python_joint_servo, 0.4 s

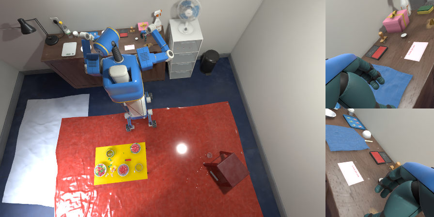R joints 26 54 -7 112 73 -81 9, 538 -236 541, -10 18 -98, 87 50 0, 44, tips 15 17 124, 21 76 125, 4 76 125. L joints 25 33 8 111 59 -100 -2, 540 244 539, -10 -18 -98, -87 50 0, 43, tips 15 -18 124, 21 -76 125, 4 -76 125. Torso joints 608. Base. Camera -823 -243 1821, 35 -6 -94, -16 -99 0
right.servo_j([0.454, 0.938, -0.130, 1.955, 1.270, -1.416, 0.157])
right.gripper.move(0.044)
right.move_thumb(0.015, 0.017, 0.124)
right.move_index(0.021, 0.076, 0.125)
right.move_middle(0.004, 0.076, 0.125)
left.servo_j([0.439, 0.584, 0.147, 1.931, 1.037, -1.740, -0.027])
left.gripper.move(0.043)
left.move_thumb(0.015, -0.018, 0.124)
left.move_index(0.021, -0.076, 0.125)
left.move_middle(0.004, -0.076, 0.125)
torso.move(0.608)
base.move(0.000, 0.000, 0.000)

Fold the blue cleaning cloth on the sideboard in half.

right.servo_j([0.443, 0.942, -0.119, 1.952, 1.278, -1.412, 0.146])
left.servo_j([0.444, 0.581, 0.139, 1.940, 1.032, -1.743, -0.016])
left.gripper.move(0.044)
left.move_thumb(0.015, -0.017, 0.125)
left.move_index(0.021, -0.075, 0.125)
base.move(0.027, 0.111, 0.007)
